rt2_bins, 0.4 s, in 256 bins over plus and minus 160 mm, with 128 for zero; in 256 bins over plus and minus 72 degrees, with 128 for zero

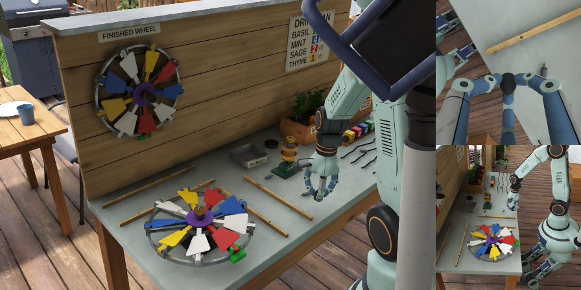R 218 -216 914, 0 0 -100, 38 -93 0, 20, tips 0 -19 145, 15 9 145, -15 9 146. Base. Camera -53 729 1607, 49 -72 -49, -82 -57 0

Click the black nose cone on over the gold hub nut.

0 176 192 196 127 128 159 202 128 134 121 122 123 117 135 124 117 128 128 128
